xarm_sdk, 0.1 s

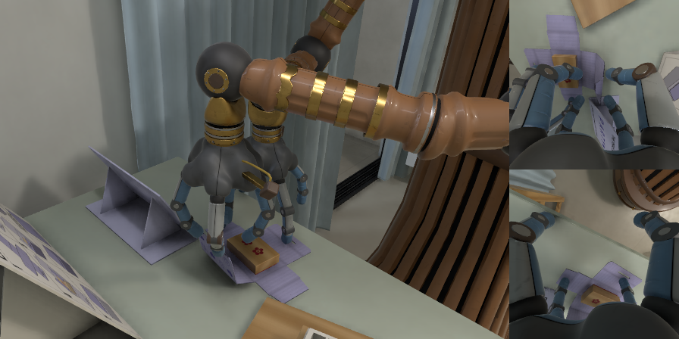R 542 -136 20, -2 -2 -100, 10 99 -2, 180, tips 0 -100 179, 100 0 179, 0 100 179, -99 0 179. L 711 -21 105, 0 -2 -100, 63 78 -2, 66, tips 0 43 179, 43 0 179, 0 -43 179, -43 0 179. Camera 1006 492 568, -50 -71 -50, -83 55 4
right.set_servo_cartesian([542.4, -135.5, 20.5, -178.8, -1.2, 174.3])
right.set_gripper_position(783)
right.move_thumb(0.0, -99.7, 178.7)
right.move_index(100.1, 0.3, 178.9)
right.move_middle(-0.2, 99.9, 178.6)
right.move_ring(-99.5, 0.2, 178.7)
left.set_servo_cartesian([710.8, -21.2, 105.0, -178.9, 0.9, 141.2])
left.set_gripper_position(286)
left.move_thumb(0.0, 42.6, 178.6)
left.move_index(42.7, 0.1, 178.8)
left.move_middle(-0.1, -42.9, 178.8)
left.move_ring(-42.9, -0.1, 178.8)

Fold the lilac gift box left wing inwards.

right.set_servo_cartesian([538.6, -138.4, 8.1, -175.8, -4.3, 174.1])
right.set_gripper_position(719)
right.move_thumb(0.0, -100.4, 178.6)
right.move_index(100.4, 0.3, 178.7)
right.move_middle(-1.5, 88.7, 181.2)
right.move_ring(-92.3, 1.1, 180.7)
left.set_servo_cartesian([696.9, -4.4, 118.3, -175.1, 1.3, 146.8])
left.set_gripper_position(288)
left.move_thumb(0.0, 43.3, 178.2)
left.move_index(42.7, -0.1, 178.4)
left.move_middle(0.4, -42.8, 179.1)
left.move_ring(-43.0, -0.2, 178.7)
